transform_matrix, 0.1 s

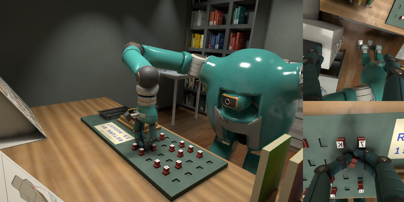R 529 -179 34, 0 -1 -100, -19 -98 1, 4, tips 0 -11 145, 12 8 145, -12 11 147. L 329 277 322, 0 -1 -100, -1 -100 1, 126, tips 0 75 145, 12 -74 147, -12 -74 147. Base. Camera 1002 219 376, -75 -60 -29, -63 77 4
right matrix: 0.981 -0.195 -0.003 0.529 -0.195 -0.981 -0.010 -0.179 -0.001 0.011 -1.000 0.034; gripper: 0.004; thumb: 0.000 -0.011 0.145; index: 0.012 0.008 0.145; middle: -0.012 0.011 0.147
left matrix: 1.000 -0.010 0.000 0.329 -0.010 -1.000 -0.009 0.277 0.000 0.009 -1.000 0.322; gripper: 0.126; thumb: 0.000 0.075 0.145; index: 0.012 -0.074 0.147; middle: -0.012 -0.074 0.147
base: 0.000 0.000 0.000

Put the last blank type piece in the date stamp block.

right matrix: 0.981 -0.194 -0.002 0.529 -0.194 -0.981 -0.010 -0.179 0.000 0.010 -1.000 0.043; gripper: 0.000; thumb: 0.000 -0.007 0.143; middle: -0.012 0.005 0.144
left matrix: 1.000 -0.009 0.000 0.329 -0.009 -1.000 -0.009 0.277 0.000 0.009 -1.000 0.322
